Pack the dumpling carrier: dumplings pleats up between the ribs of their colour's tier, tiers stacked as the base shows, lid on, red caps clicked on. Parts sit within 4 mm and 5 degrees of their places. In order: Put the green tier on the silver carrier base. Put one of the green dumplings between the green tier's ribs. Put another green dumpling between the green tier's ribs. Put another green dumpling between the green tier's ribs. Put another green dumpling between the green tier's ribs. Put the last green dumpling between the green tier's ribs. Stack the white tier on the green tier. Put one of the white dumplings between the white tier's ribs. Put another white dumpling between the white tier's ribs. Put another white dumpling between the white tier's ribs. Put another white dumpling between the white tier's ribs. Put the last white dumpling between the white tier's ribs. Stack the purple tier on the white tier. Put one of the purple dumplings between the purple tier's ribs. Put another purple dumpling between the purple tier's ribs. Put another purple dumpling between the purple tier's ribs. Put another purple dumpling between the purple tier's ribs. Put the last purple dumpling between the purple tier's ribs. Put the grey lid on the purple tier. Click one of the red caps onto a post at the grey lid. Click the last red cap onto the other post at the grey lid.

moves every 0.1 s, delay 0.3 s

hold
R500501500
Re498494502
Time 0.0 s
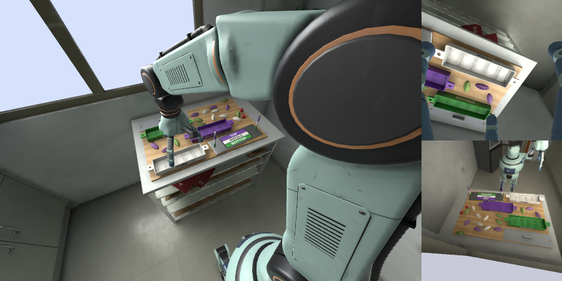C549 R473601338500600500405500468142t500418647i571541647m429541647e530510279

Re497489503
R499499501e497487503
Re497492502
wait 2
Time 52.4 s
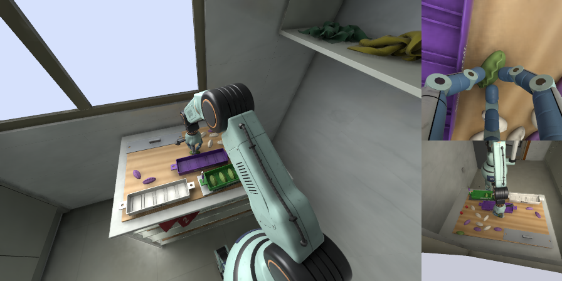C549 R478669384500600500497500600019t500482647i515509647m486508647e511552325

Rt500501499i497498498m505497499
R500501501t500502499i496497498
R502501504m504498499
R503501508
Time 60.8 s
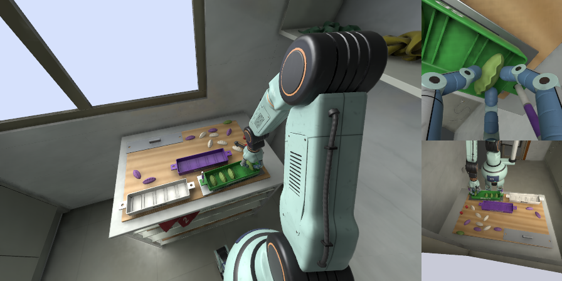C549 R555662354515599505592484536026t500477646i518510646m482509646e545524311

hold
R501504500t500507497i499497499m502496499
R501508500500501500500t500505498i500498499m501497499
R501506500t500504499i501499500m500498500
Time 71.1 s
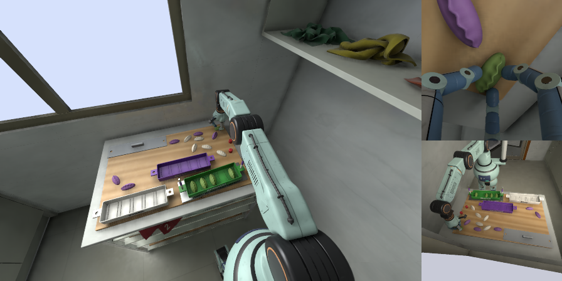C549 R518671434498600508475492596029t500478646i520511646m481512646e533589346

R507501491495501499500i498499500
R504501494t500499500i500501500m499500500
Rt500496500i503502500m496502500
Rt500494500i506503500m494503500
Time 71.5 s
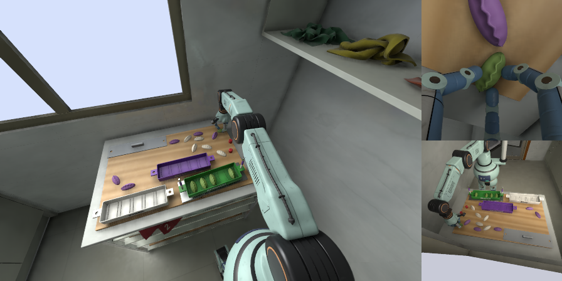C549 R523671430501600500478500597028t500478646i520511646m482511646e535589346

hold
hold
Rm498501500
hold
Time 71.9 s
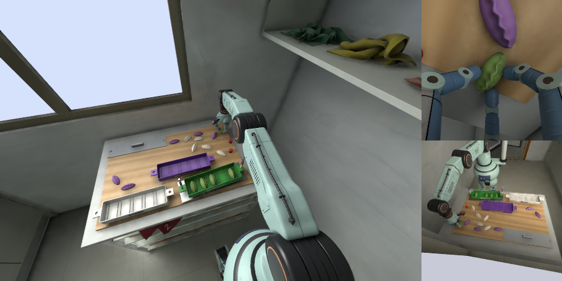C549 R523671428501600498478502597037t500473646i523514646m478513646e535589346

hold
R500501500499499500500
R499502500
R499502499500499499500
R499502499500498499500
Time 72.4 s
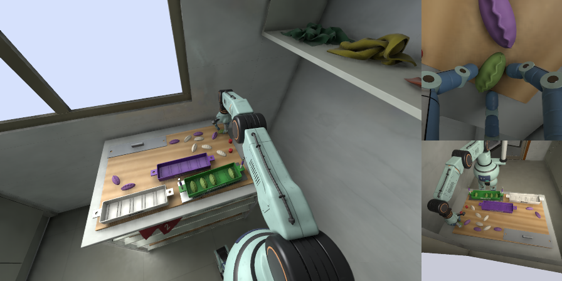C549 R523671428501600498477502597041t500472646i525515646m475515646e535590346

R500501500500499500500
hold
R500500500
Rt500504500i497498500m504497500
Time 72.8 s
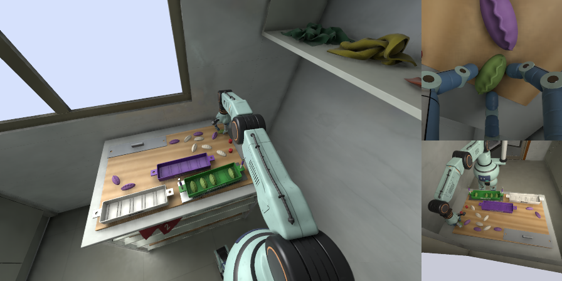C549 R523672428502600498475503597041t500472646i525515646m475515646e535591346

hold
hold
Ri497498500m499500500
Rt500499500i501500500m501500500
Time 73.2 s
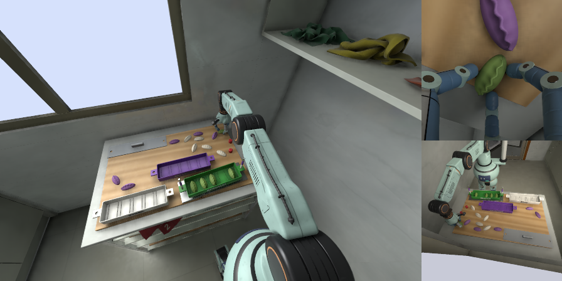C549 R523672428501600498476502597038t500474646i524514646m477514646e535590346

Rt500503499i496498499m505497498
Rt500506498i494496497m508495497
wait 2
R500496500i496497499
R500491500
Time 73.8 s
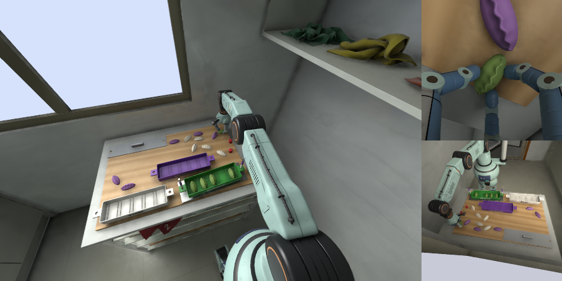C549 R523672428501600498476502597032t500476646i521512645m480512646e535590346

R500485498500501500500
R500483494500503500500
R499486485500507499500
R498490475500512499500
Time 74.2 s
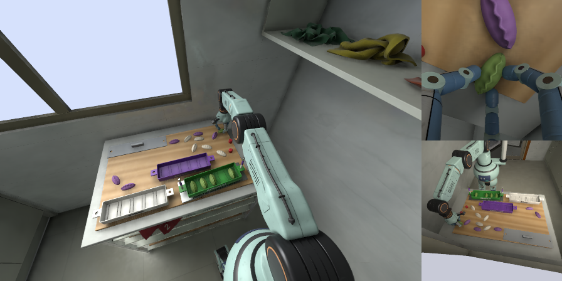C549 R523669428501600498476502597030t500476646i520512645m481511646e535587345

R497492467501516499500
R498494463501517498500t500505499i497497499m504496499
R498495461500518498500
R498496461500518499500
